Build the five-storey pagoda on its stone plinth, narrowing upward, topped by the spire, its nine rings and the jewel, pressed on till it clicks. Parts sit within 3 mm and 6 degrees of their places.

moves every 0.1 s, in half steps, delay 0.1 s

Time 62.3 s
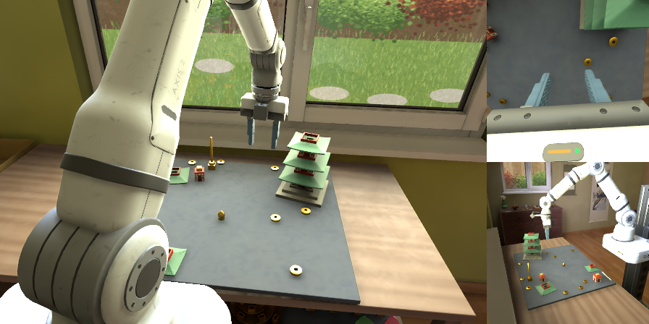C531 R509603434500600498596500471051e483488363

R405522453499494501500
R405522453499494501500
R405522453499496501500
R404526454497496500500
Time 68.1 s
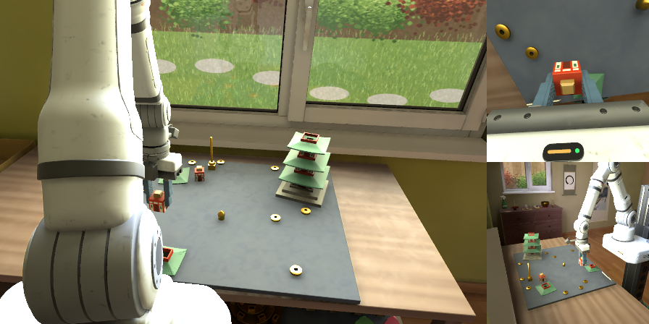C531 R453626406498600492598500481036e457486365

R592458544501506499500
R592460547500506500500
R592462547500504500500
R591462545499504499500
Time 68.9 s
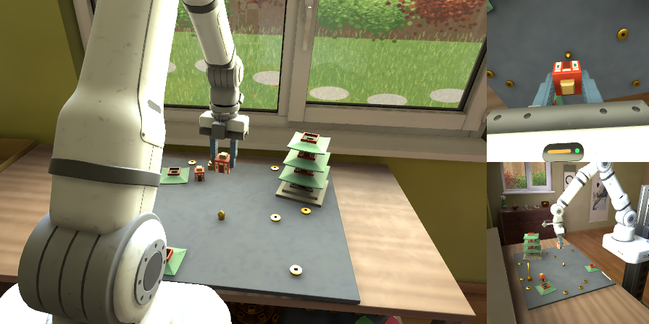C531 R494609426498600492596500473036e479487363

R594468546500506500500
R595470547500506500500
R595470547501504499500
R595470547500504497500
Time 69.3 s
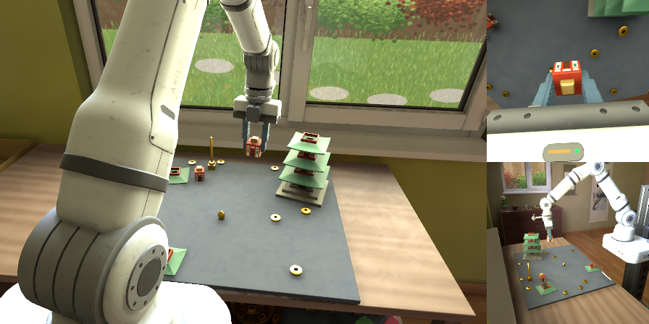C531 R514602436497600492595500469036e488492367

R595472547500506497500
R595476547500506500500
R596480546500504500500
R595484544501504499500
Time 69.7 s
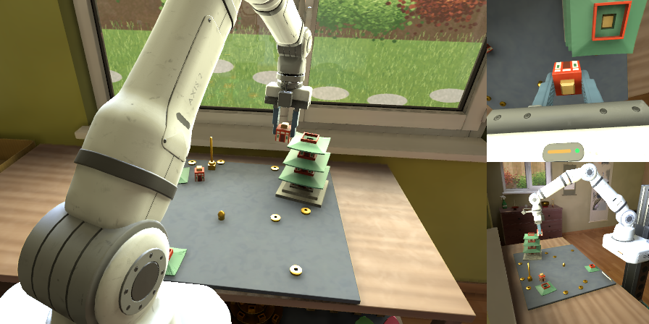C531 R534597446497600492594500466036e498501373

R585494542501504499500
R569504535500504500500
R543514521
R519516510
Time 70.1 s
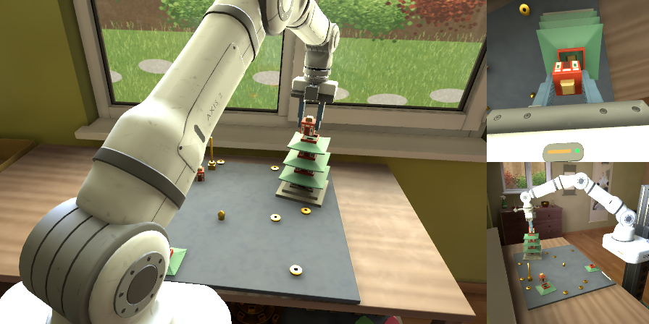C531 R548597453497600492593500463036e505511378

R504510502
R501504499501500499500
hold
hold
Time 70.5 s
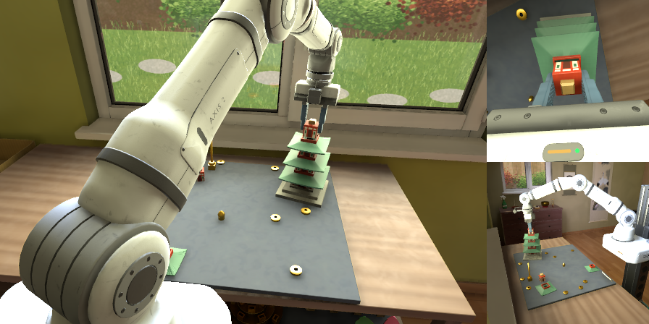C531 R549599453497600493593500463036e506513380

R500502500
R500506500
R500508500
R500508500
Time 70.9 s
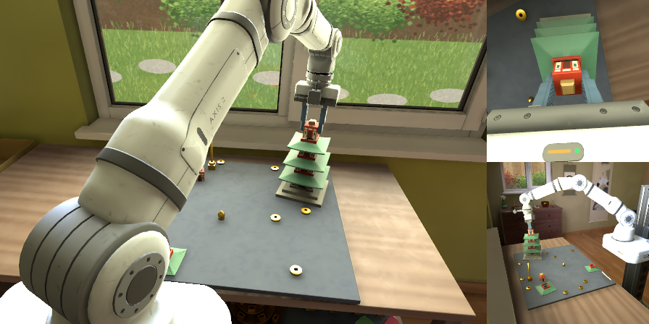C531 R549600453497600493593500463036e506514380

R500508500
R500508500
R499508499
R499508499
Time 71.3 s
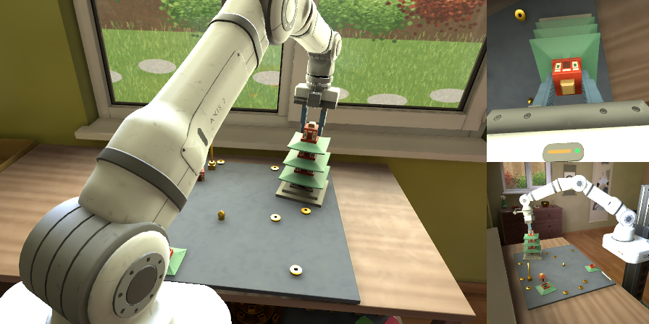C531 R549602454497600493593500463036e507514380

R500506500
hold
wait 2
R500498500500500500511
hold
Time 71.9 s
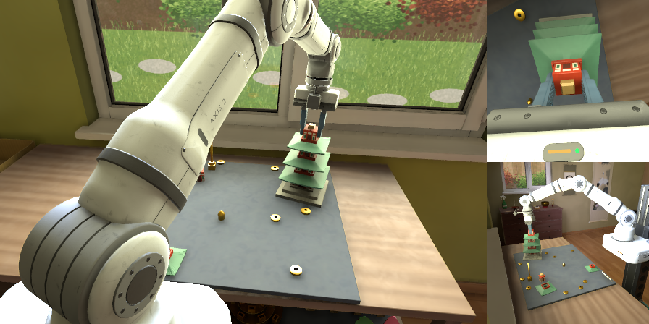C531 R549603453497600493593500463036e507515380

hold
hold
hold
hold
R500492500
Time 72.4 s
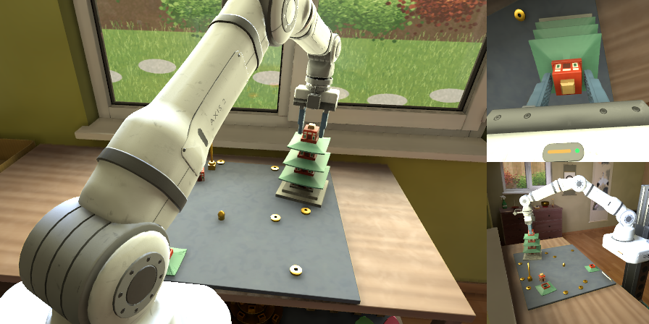C531 R549603454497600492593500463047e507515380

R500478500
R499458499
R497444500
R479446503500498500500
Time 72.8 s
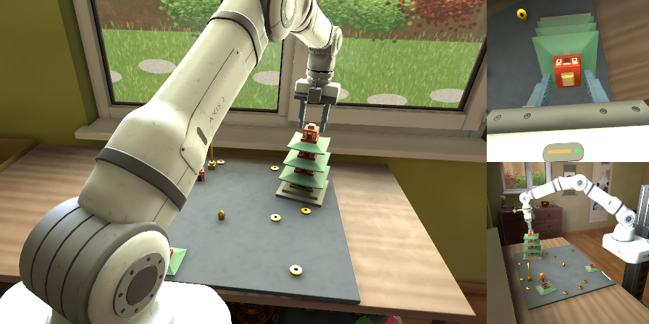C531 R549597453497600493593500463047e506513380

R447464507500494500500
R417486512501490499503
R401502515503490500500
R396514515503490500500
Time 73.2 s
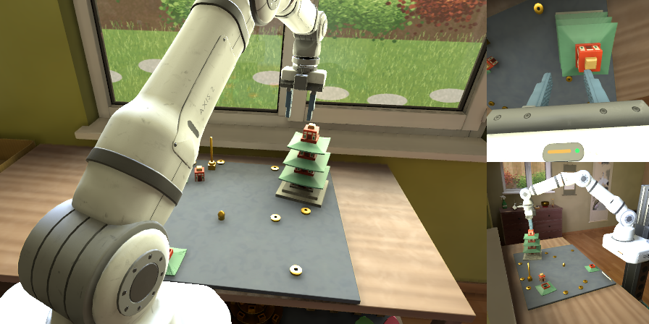C531 R534591456498600494595500469050e497506378

R394522516503488500500
R395526518503488500500
R397530516500488500500
R397532516500488500500
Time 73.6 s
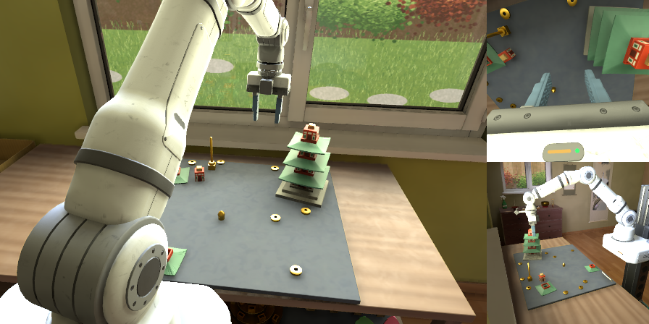C531 R512596459499600495597500477050e487502379

R397534516501488501500
R398536515503490500500
R401540515503490500500
R401542515503488500500
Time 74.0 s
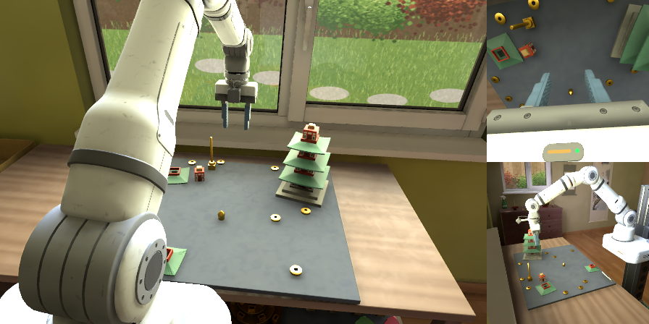C531 R491604462500600496599500485050e477503382

R401544515503488500500
R403548514501488501500
R406552514501488501500
R408554514503490500500
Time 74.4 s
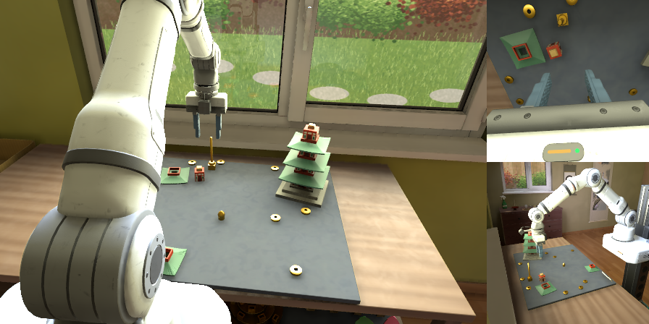C531 R470614465500600497600500494050e468507387

R410558513503490500500
R416564513503488500500
R423572512503488500500
R437574510503490500500
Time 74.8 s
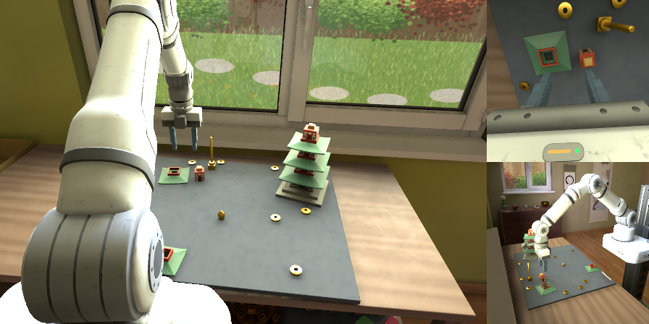C531 R452628468501600499600499502050e458515392

R453572507501492501500
R474560504501492501500
R489542502
R497520500
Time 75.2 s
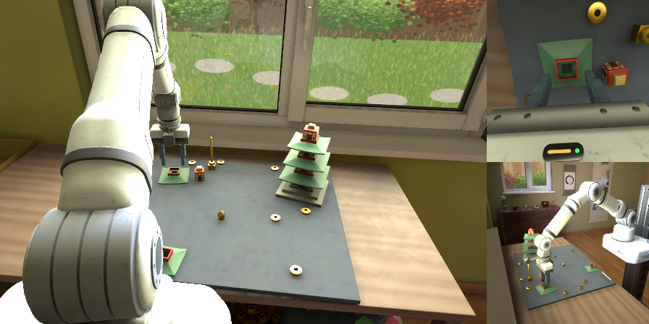C531 R445641469500600499600500507050e454523396

R500506500
hold
hold
R500512500
R500522500
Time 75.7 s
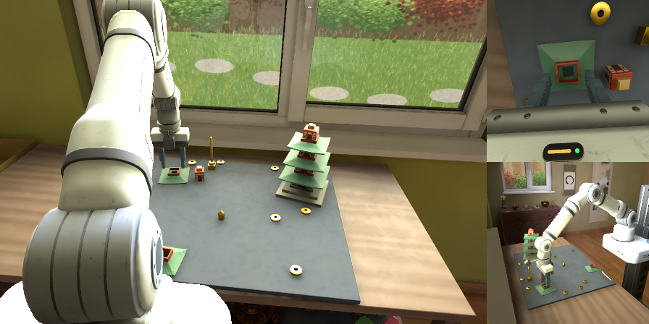C531 R445642469500600500600500507050e454524397

R500526500
R500518497
R500510497
hold
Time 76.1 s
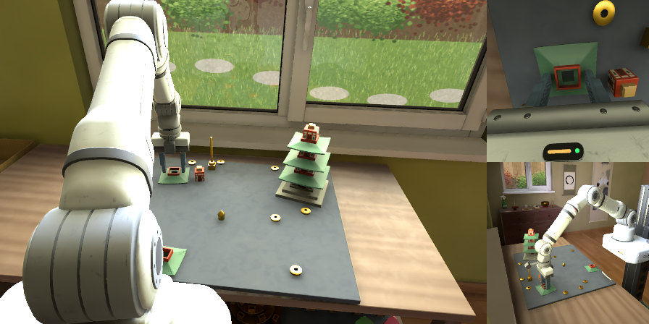C531 R445646469500600500600500507050e454527398

hold
R500498500500500500481
hold
hold
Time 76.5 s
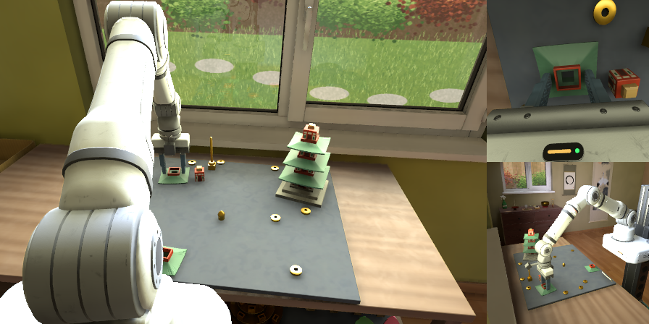C531 R445647469500600500600500507048e454527398

R500500500
hold
hold
R500484500500500500493
R503464500500502500500
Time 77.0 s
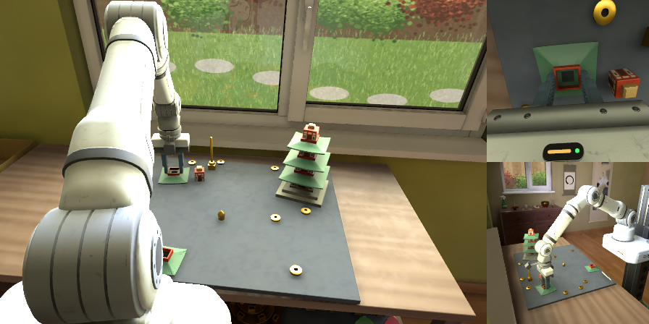C531 R445646469500600500600500507037e454526398

R517436498500506500500
R534416494500508500500
R554410492500510500500
R567414489500510500500
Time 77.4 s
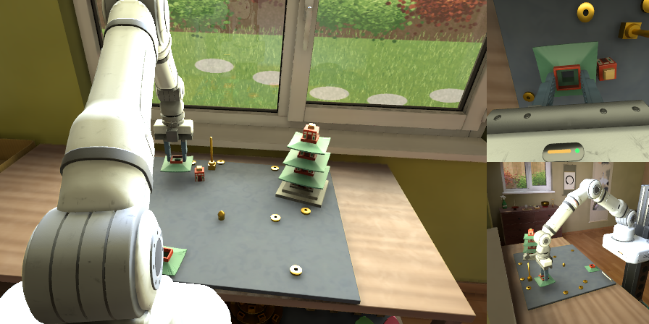C531 R452630468500600500600500502037e458516393

R579422486500512500500
R584428487500512500500
R589434486499512499500
R592438486499510499500
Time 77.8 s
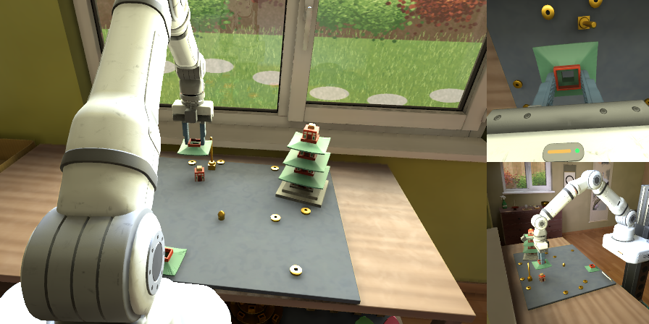C531 R469615465500600500600500493037e467506386

R593442485500510500500
R596446485500512500500
R596448485499512499500
R597450486499512499500
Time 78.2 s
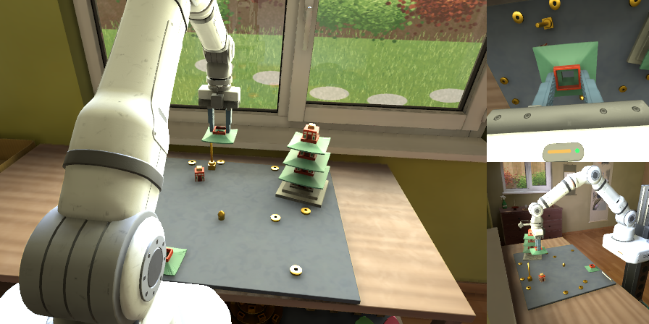C531 R489603463500600500599500485037e476501380

R599452485500510500500
R602456485500510500500
R603458484500512500500
R603460484500512500500
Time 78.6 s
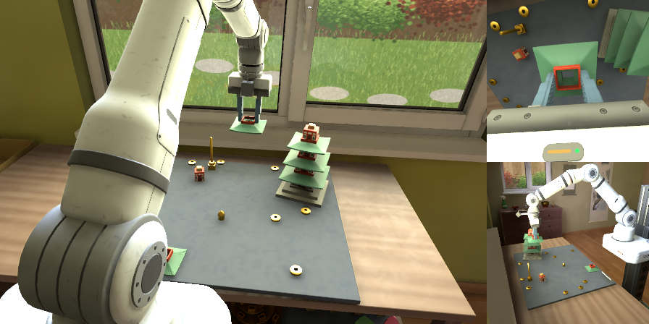C531 R510594460500600500597500477037e486499377

R603462484500512500500
R603468484499510499500
R604472485500510497500
R603478484501512499500
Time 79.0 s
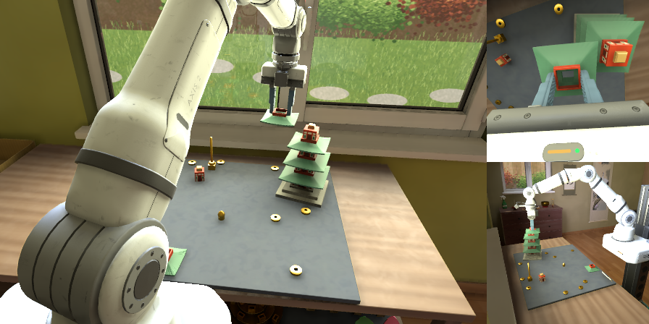C531 R532587456500600499595500470037e495501375

R593490485500510500500
R577504488500508500500
R547516493
R521518497500504500500
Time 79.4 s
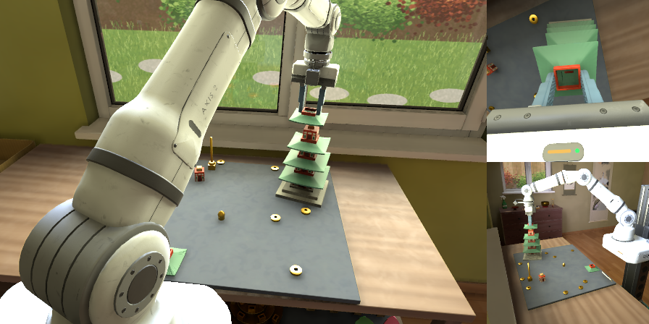C531 R548587454500600500593500464037e504506375

R504512499
hold
hold
hold
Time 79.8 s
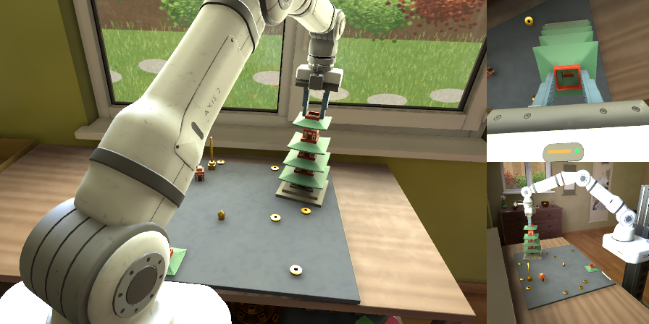C531 R549589454500600500593500463037e504507375

hold
R501504499
R501506499
R500508500
R500508500
